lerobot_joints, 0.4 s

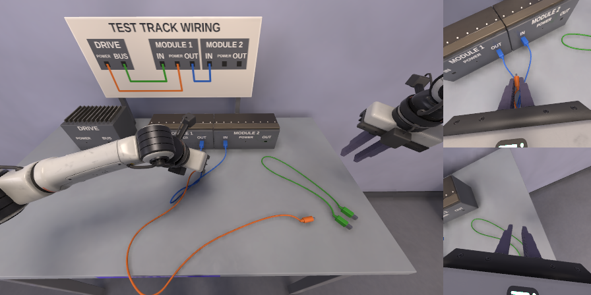R joints 62 63 -47 106 -107 94 62, 508 -352 141, 31 2 -95, -43 -89 -16, 26. L joints 60 39 -70 118 -137 82 55, 508 101 60, 51 -16 -85, -30 -96 0, 13. Torso joints 377. Base. Head 3 45. Camera 151 5 499, 71 4 -70, 6 -100 0
{"right_j1.pos": 61.5, "right_j2.pos": 63.5, "right_j3.pos": -47.4, "right_j4.pos": 106.2, "right_j5.pos": -107.3, "right_j6.pos": 93.9, "right_j7.pos": 61.8, "right_grip.pos": 20, "left_j1.pos": 59.9, "left_j2.pos": 38.7, "left_j3.pos": -69.9, "left_j4.pos": 118.1, "left_j5.pos": -137.1, "left_j6.pos": 82.2, "left_j7.pos": 55.4, "left_grip.pos": 10, "t1.pos": 377.0, "forward.pos": 0.0, "left.pos": 0.0, "turn_left.pos": 0.0, "pan.pos": 3.5, "tilt.pos": 44.6}

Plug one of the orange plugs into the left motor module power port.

{"right_j1.pos": 61.6, "right_j2.pos": 63.4, "right_j3.pos": -47.4, "right_j4.pos": 106.2, "right_j5.pos": -107.3, "right_j6.pos": 94.0, "right_j7.pos": 61.9, "right_grip.pos": 20, "left_j1.pos": 60.1, "left_j2.pos": 39.7, "left_j3.pos": -66.7, "left_j4.pos": 107.8, "left_j5.pos": -139.0, "left_j6.pos": 84.1, "left_j7.pos": 61.3, "left_grip.pos": 0, "t1.pos": 377.0, "forward.pos": 0.0, "left.pos": 0.0, "turn_left.pos": 0.0, "pan.pos": 3.5, "tilt.pos": 44.6}
